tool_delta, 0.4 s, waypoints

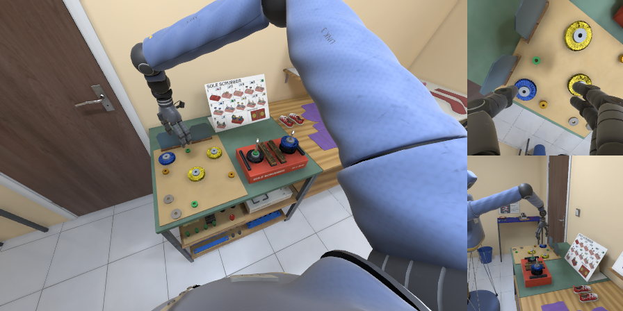R -276 519 603, 0 100 -1, 77 0 -64, 101, tips 0 -63 176, 15 61 178, -15 61 178. Head -12 47. Camera 1452, 0 73 68, 100 0 0

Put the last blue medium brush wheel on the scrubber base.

R438427598501500492501t500500500i500500500m500500500
